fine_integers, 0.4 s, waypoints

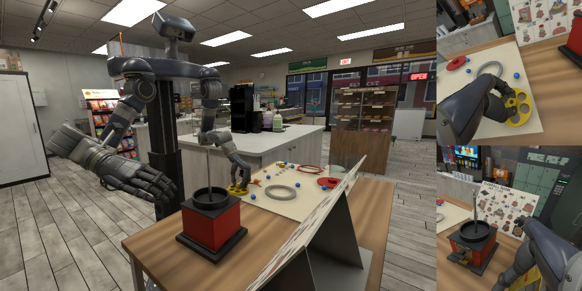R 455 -396 1091, 17 50 -85, 96 11 26, 96, tips 15 -33 110, 21 126 110, 4 127 112, -12 127 108, -30 122 87. L 388 46 940, 7 -33 -94, -97 -23 0, 16, tips 15 -28 125, 25 -58 126, 7 -60 125, -10 -40 58, -21 -41 53. Base. Camera 895 -628 1314, -66 72 -22, 74 67 -4
45528,-39635,109100,-18289,-21821,-7580,9600,1515,-3265,10979,2093,12594,11030,375,12657,11157,-1228,12694,10827,-2977,12172,8731,38760,4588,94005,22752,-17983,3912,1563,1501,-2829,12457,2454,-5806,12577,672,-5977,12509,-962,-4044,5836,-2146,-4064,5300,0,0,0

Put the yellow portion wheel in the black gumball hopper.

45516,-39627,109116,-18290,-21824,-7578,9600,1452,-3317,10917,2095,12594,11042,378,12659,11152,-1224,12674,10845,-2988,12237,8683,39026,3805,99263,22623,-18035,3925,59,1595,-4334,12064,2277,-5047,12315,588,-5208,12236,-963,-4164,5596,-2135,-4136,5160,3,11,1
